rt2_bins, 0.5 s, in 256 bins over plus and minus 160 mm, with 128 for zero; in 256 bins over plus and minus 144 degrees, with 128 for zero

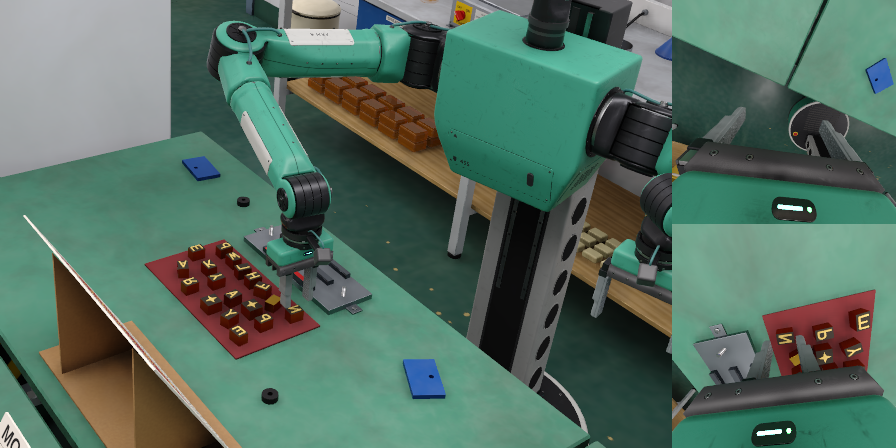R 580 -126 55, -1 1 -100, 96 -29 -1, 36. L 467 424 233, 0 0 -100, 0 -100 0, 110. Base. Camera 1672 721 1055, -70 -50 -52, -62 78 9

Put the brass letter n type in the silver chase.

0 129 129 108 128 128 128 255 128 128 128 128 128 128 0 128 128 128
